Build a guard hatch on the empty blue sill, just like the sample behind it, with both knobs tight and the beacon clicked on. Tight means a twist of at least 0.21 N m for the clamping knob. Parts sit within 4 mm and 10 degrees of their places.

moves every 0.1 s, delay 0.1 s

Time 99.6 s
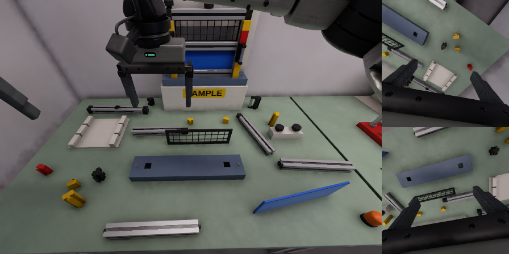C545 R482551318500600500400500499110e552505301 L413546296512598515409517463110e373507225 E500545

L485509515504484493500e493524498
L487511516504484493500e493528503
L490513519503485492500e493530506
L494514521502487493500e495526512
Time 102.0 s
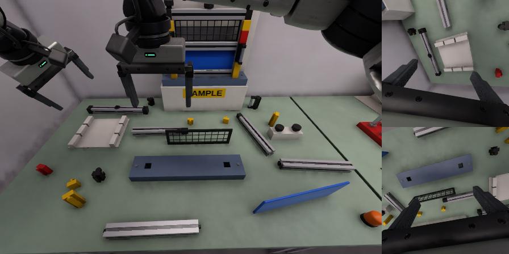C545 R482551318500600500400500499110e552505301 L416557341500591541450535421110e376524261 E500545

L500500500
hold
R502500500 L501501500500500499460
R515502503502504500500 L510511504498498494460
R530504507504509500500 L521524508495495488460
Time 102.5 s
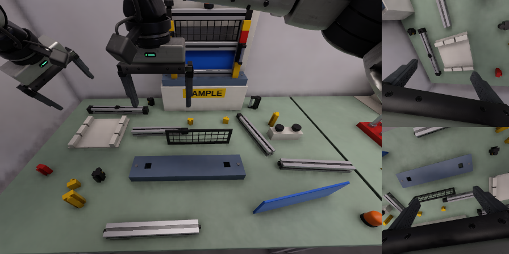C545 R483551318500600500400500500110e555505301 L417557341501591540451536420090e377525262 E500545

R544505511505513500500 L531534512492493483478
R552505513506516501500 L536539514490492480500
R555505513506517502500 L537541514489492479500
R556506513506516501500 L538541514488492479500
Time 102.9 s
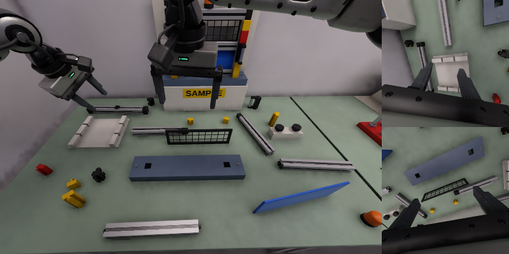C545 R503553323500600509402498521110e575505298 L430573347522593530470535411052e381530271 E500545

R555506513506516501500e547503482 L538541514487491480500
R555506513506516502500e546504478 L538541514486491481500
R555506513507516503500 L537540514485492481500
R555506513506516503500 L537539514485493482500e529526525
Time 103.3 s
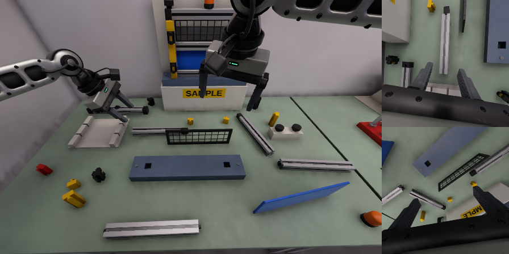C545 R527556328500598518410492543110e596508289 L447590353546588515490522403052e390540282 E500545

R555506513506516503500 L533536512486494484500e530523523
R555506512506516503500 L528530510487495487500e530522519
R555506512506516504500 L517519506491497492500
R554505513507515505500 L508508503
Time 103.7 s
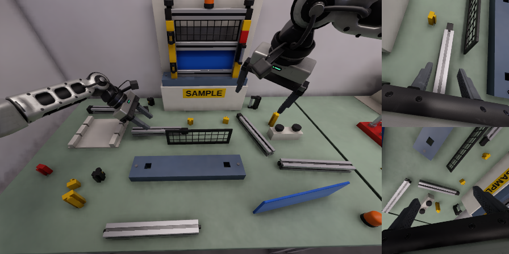C545 R551559334500596527424482562110e612514276 L460605358563577502501502400052e402549290 E500545

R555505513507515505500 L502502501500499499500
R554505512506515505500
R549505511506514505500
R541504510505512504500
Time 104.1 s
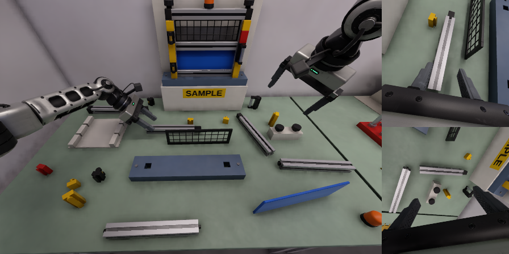C545 R574561340499593537441470575110e621521263 L461606358565576502502500400052e403549290 E500545

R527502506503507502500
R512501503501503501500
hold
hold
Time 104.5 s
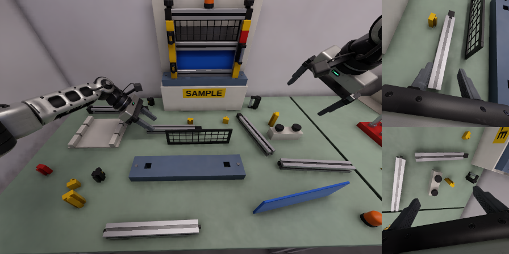C545 R584562342500592540450465579110e623523260 L461606358565576502502500400052e403549290 E500545

hold
hold
R500500500 L508500505499501500500
L515500510
L514499509500502500500
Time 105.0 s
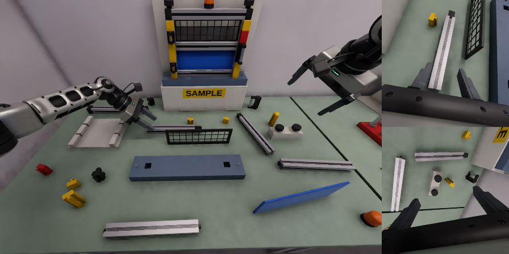C545 R584562342500592540449465579110e623522260 L463606360565576501502500400052e407550293 E500545

L506499505
hold
L500500500
hold
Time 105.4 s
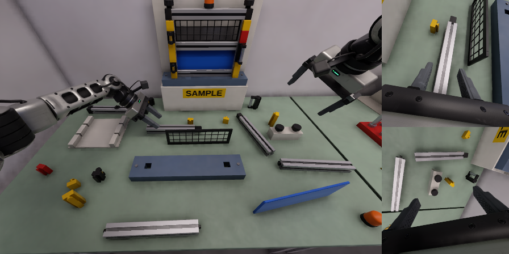C545 R584562342500592540449465579110e623522260 L466606361565576500500500400052e409550294 E500545

hold
L510512500
L519523500500500501500
L523527499
L519522500
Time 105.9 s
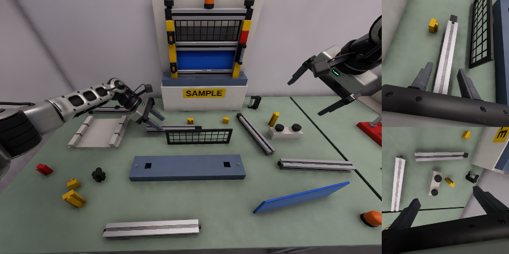C545 R584562342500592540449465579110e623522260 L470610361564577500500500400052e412552295 E500545

L513515500
L506507500500499500500
L502502500
L500501500
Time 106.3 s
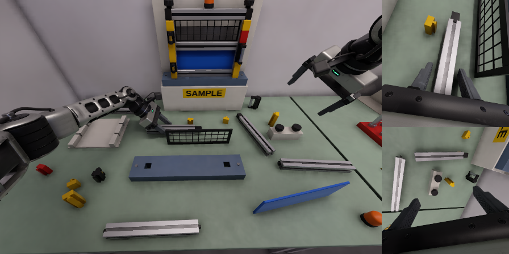C545 R584562342500592540449465579110e623522260 L476617361564577500501500400052e417555296 E500545

hold
hold
L500500500500500500460
L500500500500500500460
L500500500500500500463
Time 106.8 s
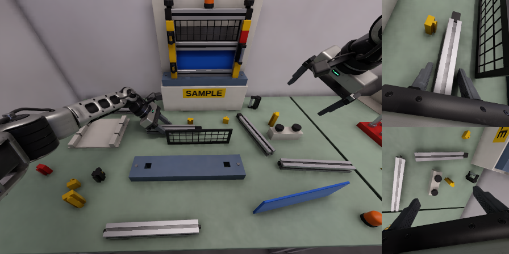C545 R584562342500592540449465579110e623522260 L476617361564577501501500400030e417555296 E500545

hold
L500498500
L500487500
L500472498
L499456492500500500500
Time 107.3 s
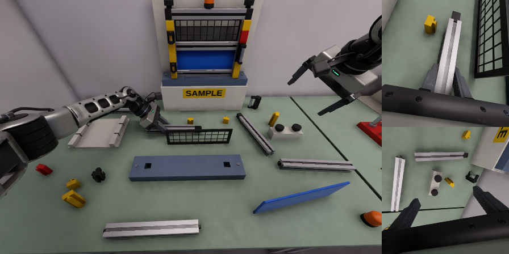C545 R584562342500592540449465579110e623522260 L476614361564577500501500400030e414553295 E500545

L498447486
L498442483
L499442481
L498444478500500502500
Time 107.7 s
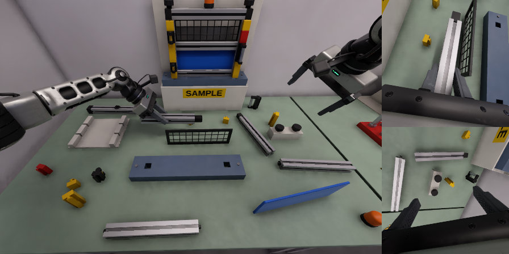C545 R584562342500592540449465579110e623522260 L475595356563578501501500400030e406545293 E500545

L497447476500500507500e484465493
Re500497499 L494457471499500517500
L492471468498500526500
L490486469499500532500
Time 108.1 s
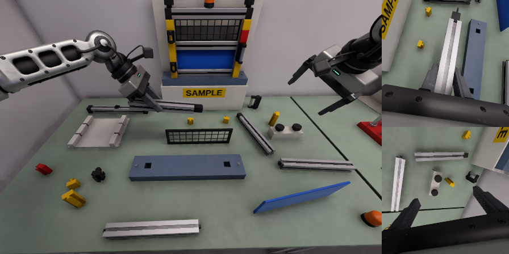C545 R584562342500592540450465579110e623521260 L473572344548588500502500400030e399525290 E500545

L489496472499500535500
L489500474499500535500
L489500474499500535500
L489500474499500536500
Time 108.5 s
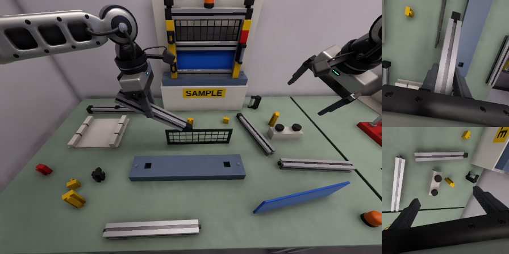C545 R584562342500592540449465579110e623522260 L468571331498600499502499400030e410514295 E500545

L489500475500500536500e544476512
L490501475500500535500e550469507
L491501474499500535500e557468503
L492500477499500531500e555478501
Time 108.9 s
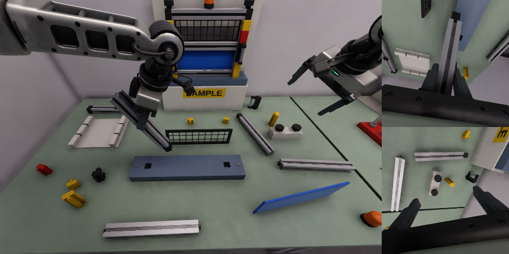C545 R584562342500592540449465579110e623522260 L464571320448585499503500400030e431502298 E500545

L494499482500500526500e547487499
L496500489500500516500e532492498
L498500495500500507500e517494497
hold
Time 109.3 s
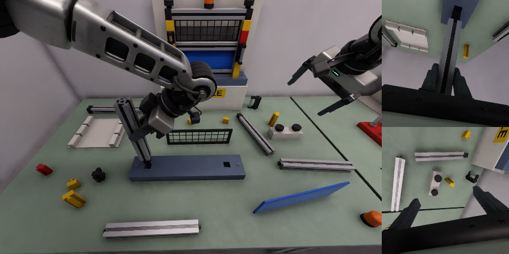C545 R584562342500592540449465579110e623522260 L461572314423564498502500400030e445498297 E500545

hold
L501499500
hold
L500500500
L500506500
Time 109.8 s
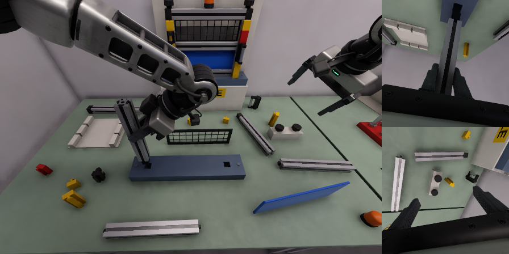C545 R584562342500592540449465579110e623522260 L461572314423564498503500400030e445498297 E500545

L500512500
L501512500
L501509500
L500507500
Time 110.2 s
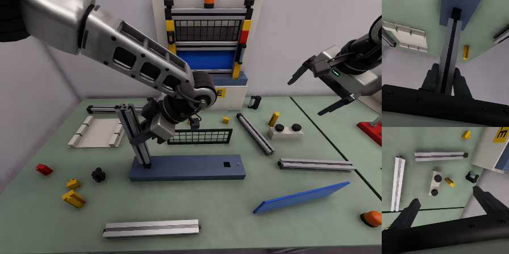C545 R584562342500592540449465579110e623522260 L461576314423564498503500400030e446501299 E500545

L500506500
L500504499
hold
hold
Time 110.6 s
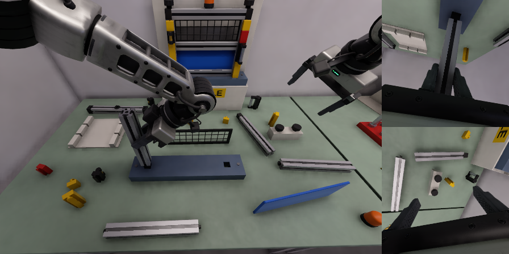C545 R584562342500592540449465579110e623522260 L461579313423564498502500400030e447502299 E500545

hold
L501504500
L501509500
L500511500
L500510500
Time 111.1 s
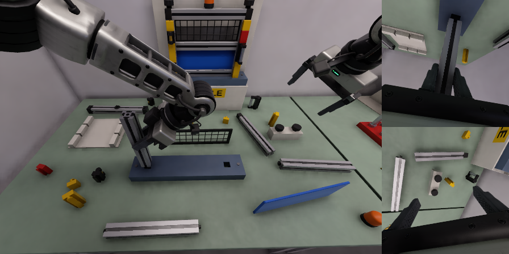C545 R584562342500592540449465579110e623522260 L461581313423564498503500400030e447503300 E500545

L500508500
L501506500
L501503500
hold
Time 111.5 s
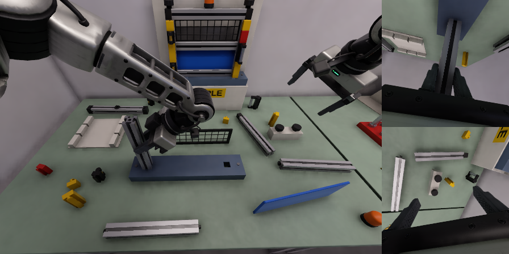C545 R584562342500592540449465579110e623522260 L461585313423564498502500400030e448506301 E500545

hold
R500500500500500500460 L499501500500500500511
R500500500500500500460
R500500500500500500460 L500501500
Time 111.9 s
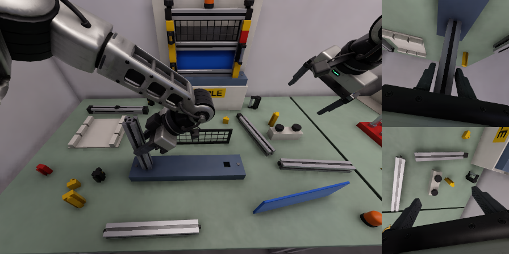C545 R584562342500592540449465579089e623522260 L461585314423564498502500400041e448506301 E500545

R500500500500500500478
L500500500
hold
R498505501500495498500 L505495500
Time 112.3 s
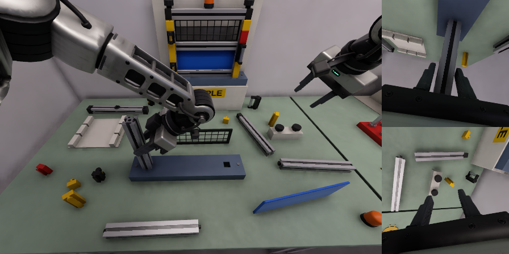C545 R584562342500592540449465579052e623522260 L461585314423564498502500400041e448506301 E500545

R494515502500487495500 L516486500
R491525504499479493500 L525477501501500499500
R489532505499473491500 L529471502502500498500
R488535506499470490500 L530464504505499495500e512478489
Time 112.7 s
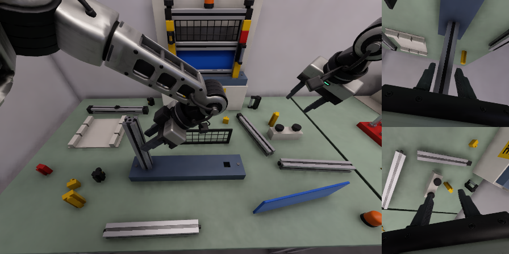C545 R580572343498592539426472561052e622524262 L470576314424565499503502400041e453503299 E500545

R487535505499470490500 L531455505509498491500e511464480
R488535505500470490500 L526449508513498487500e500458476
R488535505500469491500 L517448512516497483500e483462478
R487535506500469491500 L496458518516496481500e462470482
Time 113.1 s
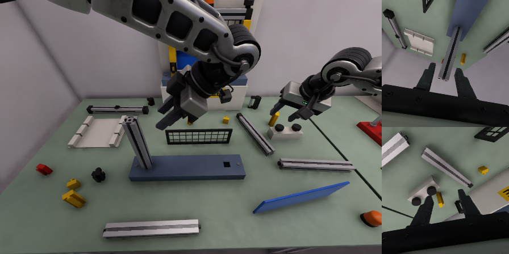C545 R575587346494593536403485521052e620527268 L481555318437577510508519402041e452487290 E500545

R486534506501469491500 L469476521514495482500
R488532505501471492500 L451491522512495483500
R490528504501474493500 L445499522511496484500e425504487
R492521503501481495500 L444501521510496485500
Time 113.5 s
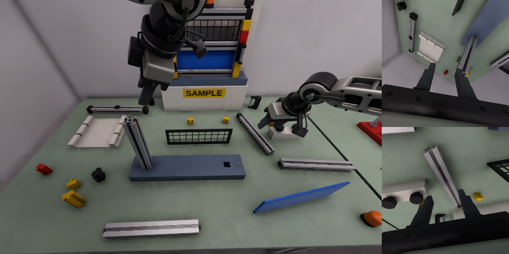C545 R570599348490594534402496483052e617530272 L467549326455587521520532408041e432482285 E500545

R496511502500490497500 L444502520509496485500
L444504519508496485500
R500500500 L445508517507495485500
L446514516507495484500
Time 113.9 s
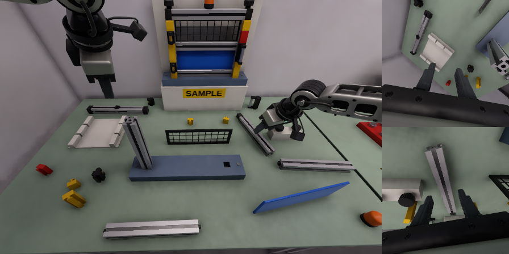C545 R569604349489594533405500470052e615532275 L443550334475592531534538414041e402489276 E500545

L447520514507495484500
L450522511506496485500
L456521509505496487500
L468515507504497490500
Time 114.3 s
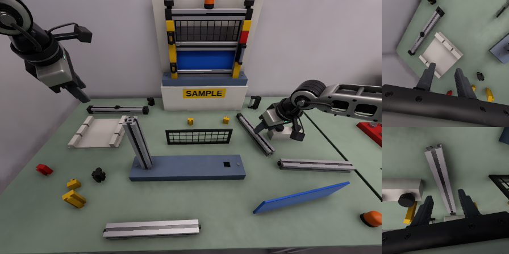C545 R569604349489594533405500470052e616532275 L419560340496592539549536421041e379509260 E500545

L484508504
L495502501500499498500
hold
L499500500500500500500
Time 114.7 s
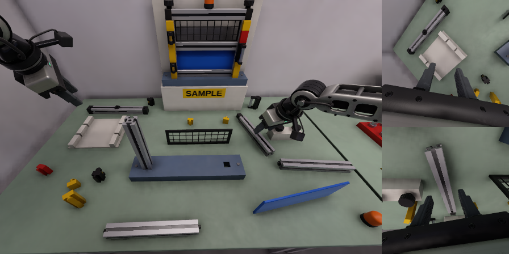C545 R569604349489594533405500470052e615532275 L414562341500592540553534422041e377512257 E500545

hold
hold
R499514505 L501500500
R497527510
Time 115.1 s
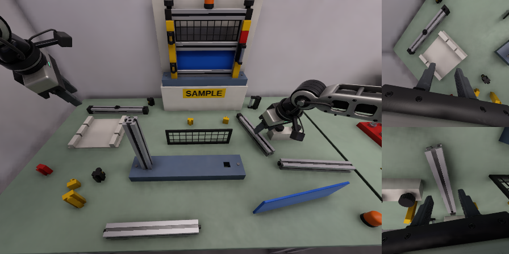C545 R569606350490594533405500470052e615533276 L414562341500591541552535422041e377512257 E500545

R496532511500499500500
R497527509e489508513
R498518505e492504509
R499507503e497503503
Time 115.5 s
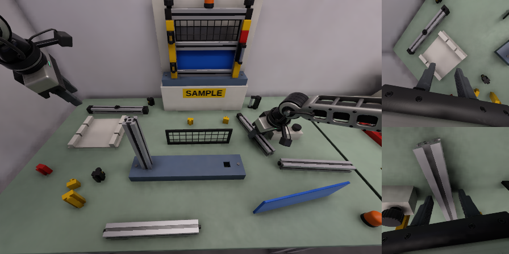C545 R567617353489594532405500469052e610536281 L414562341500591540552535422041e377512257 E500545

R500502501
hold
R500500500
hold
R500500500500500500460
R500500500500500500460
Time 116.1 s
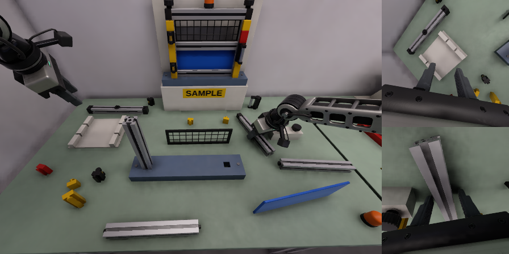C545 R567618353489594533405500469052e610537281 L414562341500591540552535422041e377512257 E500545

R500500500500500500460
R500500500500500500490
R500498500500500500490
R500486500500501501490
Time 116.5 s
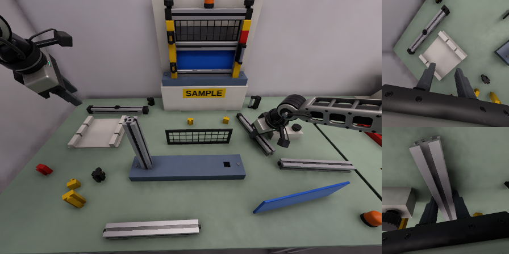C545 R567618353489594533405500469030e610537281 L414562341500591540552535422041e377512257 E500545

R498472498500502503500
R491466493498510511500
R485467487494518520500
R482469485491522524500
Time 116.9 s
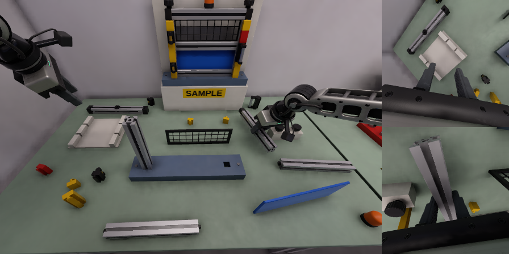C545 R564606350479593531403483484030e614533276 L414562341500591540552535422041e377512257 E500545

R481469484489523525500
R481470483487522525500
R481470483486522524500
R481470483484521524500
